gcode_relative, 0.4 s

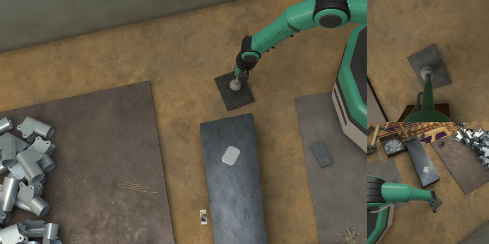R 599 -197 38, 21 -8 -98, -95 21 -22, 40. Camera 714 606 1598, 6 -41 -91, -98 16 -14

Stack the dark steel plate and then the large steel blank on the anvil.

G91 G1 X4.3 Y1.9 Z-23.9 A0.1 B0.0 C0.5 S40.0
